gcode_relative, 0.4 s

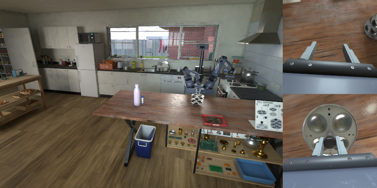R 601 -109 174, 0 0 -100, -22 -97 0, 30. L 512 290 295, 57 -19 -80, -31 -95 0, 70. Base. Camera 2734 -516 894, -92 -17 -34, -18 98 0

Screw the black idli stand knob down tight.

T1 G91 G1 X-0.1 Y-0.3 Z-1.1 A0.1 B0.0 C-47.7 S0.0
